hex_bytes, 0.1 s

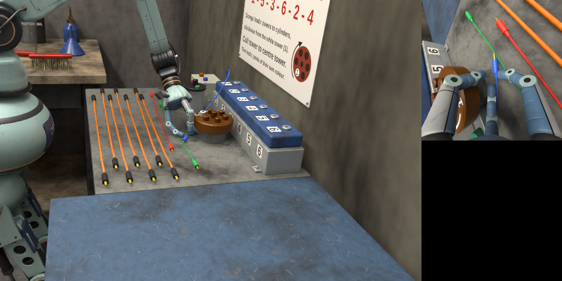R -28 530 1193, 38 71 -60, -37 71 60, 24, tips 0 -20 146, 17 10 147, -18 10 147. Base. Camera 552, 4 42 91, 100 -8 0

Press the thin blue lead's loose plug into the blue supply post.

81480A8117F6800808D42800800800800800800800800800800800800
